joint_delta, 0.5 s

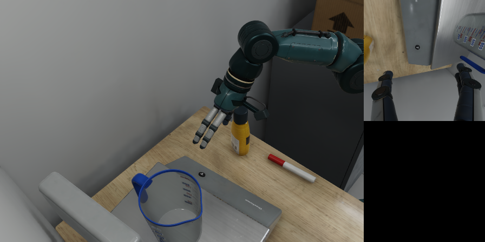R joints -36 -13 44 30 9 80 -50, 469 484 213, 16 43 -89, -20 90 39, 106, tips 0 -64 122, 10 62 123, -10 62 123. Torso joints 635. Camera 101 852 823, 54 -41 -74, -70 -71 -11

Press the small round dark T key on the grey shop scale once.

done
